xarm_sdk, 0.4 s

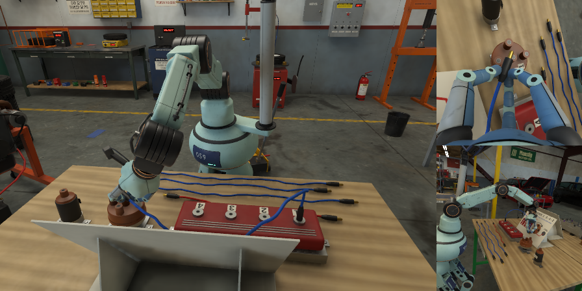R 556 113 146, -12 -61 -79, -96 27 -6, 7, tips 0 -24 146, 5 2 147, -5 2 147. Base. Camera 900 594 555, -76 -48 -44, -53 85 -1
arm.set_servo_cartesian([556.1, 113.1, 145.5, -175.4, -38.0, -108.3])
arm.set_gripper_position(42)
arm.move_thumb(0.0, -23.8, 145.6)
arm.move_index(5.1, 1.5, 146.8)
arm.move_middle(-5.1, 1.7, 147.2)
base.move(0.0, 0.0, 0.0)

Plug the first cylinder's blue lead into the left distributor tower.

arm.set_servo_cartesian([555.0, 92.5, 166.0, -155.7, -15.0, -120.9])
arm.set_gripper_position(127)
arm.move_thumb(0.0, -3.9, 136.3)
arm.move_index(-22.2, -12.9, 124.4)
arm.move_middle(23.2, -12.8, 123.8)
base.move(-0.1, 0.1, 0.0)
